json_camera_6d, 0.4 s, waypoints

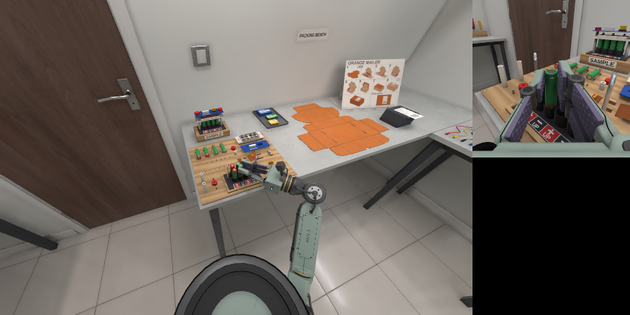R 30 40 594, -90 -31 32, 44 -63 64, 17. Base. Head 4 44. Camera 517, 0 -72 -70
{"arm": {"position": [0.030, 0.040, 0.594], "rotation": [-0.001, -0.716, -0.698, 0.439, -0.628, 0.643], "gripper": 0.017}, "base": [0.000, 0.000, 0.000], "head": [0.075, 0.770]}

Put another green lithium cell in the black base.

{"arm": {"position": [0.030, 0.047, 0.601], "rotation": [-0.001, -0.716, -0.698, 0.439, -0.627, 0.643], "gripper": 0.009}, "base": [0.000, 0.000, 0.000], "head": [0.072, 0.770]}
